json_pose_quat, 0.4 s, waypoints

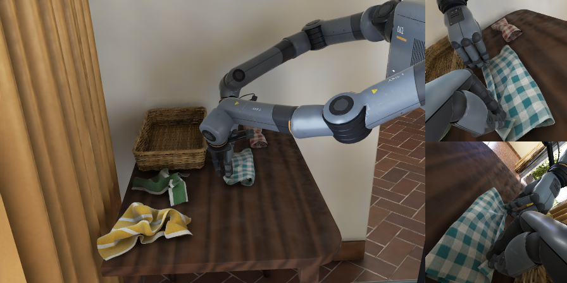R 581 -264 41, 14 0 -99, 8 100 1, 0, tips 15 40 124, 23 47 124, 6 50 126, -13 48 121. L 591 -107 36, -13 1 -99, -7 100 2, 0, tips 15 -38 124, 23 -46 123, 6 -50 126, -13 -47 121. Base. Camera 647 1064 648, -1 -92 -40, -100 3 -4
{"right": {"position": [0.581, -0.264, 0.041], "rotation": [0.072, 0.039, 0.997, 0.001], "gripper": 0.000, "thumb": [0.015, 0.040, 0.124], "index": [0.023, 0.047, 0.124], "middle": [0.006, 0.050, 0.126], "ring": [-0.013, 0.048, 0.121]}, "left": {"position": [0.591, -0.107, 0.036], "rotation": [0.064, 0.035, -0.997, -0.006], "gripper": 0.000, "thumb": [0.015, -0.038, 0.124], "index": [0.023, -0.046, 0.123], "middle": [0.006, -0.050, 0.126], "ring": [-0.013, -0.047, 0.121]}, "base": [0.000, 0.000, 0.000]}

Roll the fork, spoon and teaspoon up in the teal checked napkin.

{"right": {"rotation": [0.072, 0.039, 0.997, 0.000], "thumb": [0.019, 0.062, 0.115], "index": [0.023, 0.037, 0.119], "middle": [0.006, 0.042, 0.122]}, "left": {"position": [0.591, -0.106, 0.036], "rotation": [0.064, 0.035, -0.997, -0.007], "thumb": [0.019, -0.062, 0.115], "index": [0.023, -0.036, 0.119], "middle": [0.006, -0.042, 0.121], "ring": [-0.013, -0.048, 0.121]}}
